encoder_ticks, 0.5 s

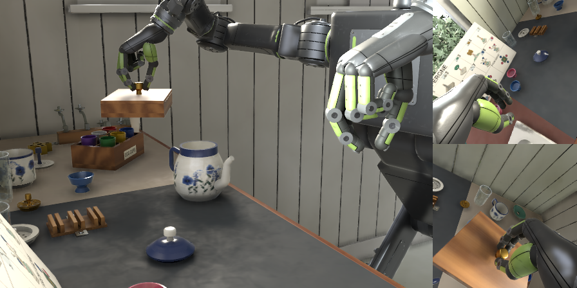R joints 103 78 -81 119 66 -95 68, 441 -398 220, 2 0 -100, 84 -54 2, 12, tips 16 30 124, 24 58 125, 6 58 125, -10 43 56, -22 41 51. L joints 94 60 -71 92 98 -75 -8, 523 276 232, 0 0 -100, -76 65 0, 13, tips 15 -33 125, 24 -60 125, 6 -61 126, -10 -40 66, -21 -39 60. Torso joints 341. Base. Camera 982 597 363, -59 -77 -25, -79 61 -1
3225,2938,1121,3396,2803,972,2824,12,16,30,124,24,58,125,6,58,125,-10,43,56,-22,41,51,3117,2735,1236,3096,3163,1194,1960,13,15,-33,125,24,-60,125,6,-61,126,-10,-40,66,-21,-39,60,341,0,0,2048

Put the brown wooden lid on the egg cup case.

3198,3060,1150,3284,2782,1026,2685,0,17,49,118,22,49,121,6,49,121,-10,44,55,-21,41,51,3117,2735,1236,3095,3162,1194,1959,13,15,-32,125,24,-61,125,6,-61,126,-10,-40,66,-21,-39,60,341,0,0,2048
